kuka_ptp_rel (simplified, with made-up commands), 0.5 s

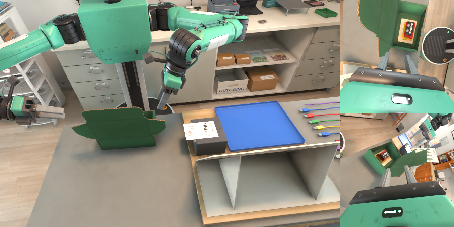R joints 84 57 -78 89 -33 65 46, 629 -206 203, -1 92 -39, 45 35 82, 41. L joints 97 39 -82 88 109 -82 -47, 649 132 203, 3 -42 -91, -99 12 -9, 45. Torso joints 508. Base. Camera 1164 92 659, -70 9 -71, 18 98 -5

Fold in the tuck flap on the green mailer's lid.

R: PTP_REL {A1 1.12, A2 -2.89, A3 -5.30, A4 -3.30, A5 17.60, A6 -10.33, A7 42.26}
L: PTP_REL {A1 -1.26, A2 0.58, A3 0.99, A4 -5.26, A5 3.62, A6 0.45, A7 -6.42}
